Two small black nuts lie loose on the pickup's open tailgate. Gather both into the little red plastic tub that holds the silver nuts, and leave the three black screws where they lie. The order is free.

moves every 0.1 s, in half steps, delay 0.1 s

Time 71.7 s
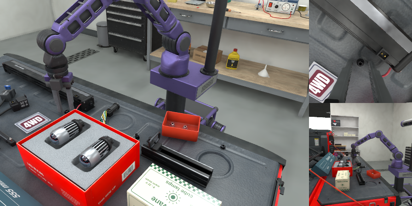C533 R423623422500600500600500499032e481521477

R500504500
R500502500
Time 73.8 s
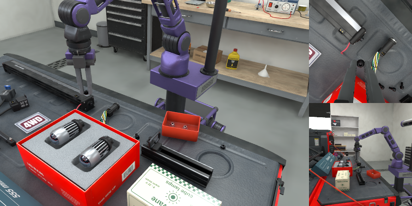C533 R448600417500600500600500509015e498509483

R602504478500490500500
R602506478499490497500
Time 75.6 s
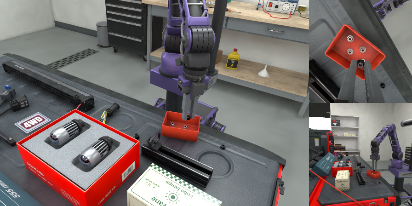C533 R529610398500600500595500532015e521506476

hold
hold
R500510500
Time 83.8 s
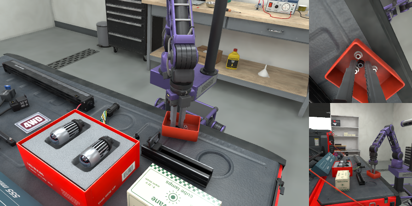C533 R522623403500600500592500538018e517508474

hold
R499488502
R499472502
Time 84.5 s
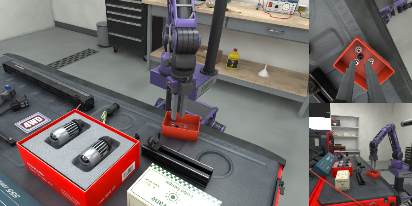C533 R522610403500600500593500538018e519505479

R500428500502500501540
R500442500500500500534
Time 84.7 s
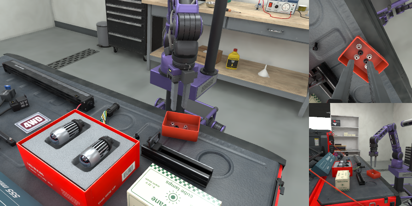C533 R522601403500600500593500538034e520503483

R500460500
R500478500
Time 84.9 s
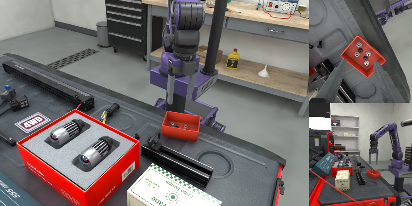C533 R522595403500600500593500538060e520502485

R501490498
hold
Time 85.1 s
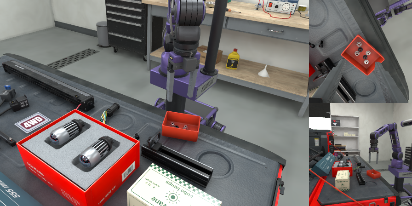C533 R522593403500600500593500538060e521502486

R500502500
hold
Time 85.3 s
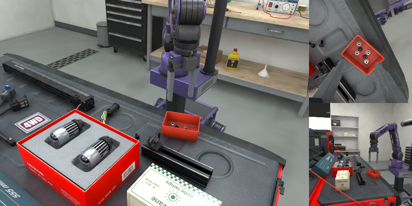C533 R522593403500600500593500538060e521502486

hold
hold
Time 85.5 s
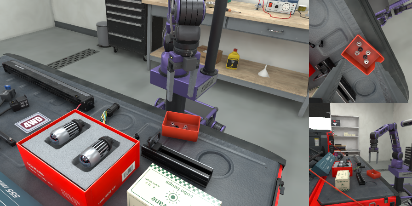C533 R522593403500600500593500538060e521502486

hold
hold
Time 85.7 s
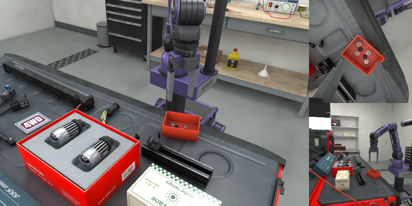C533 R522593403500600500593500538060e521502486

hold
hold
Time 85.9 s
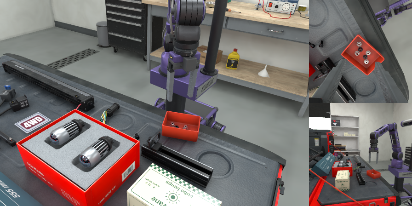C533 R522593403500600500593500538060e521502486

hold
hold
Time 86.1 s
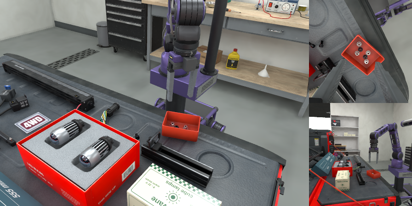C533 R522593403500600500593500538060e521502486

done
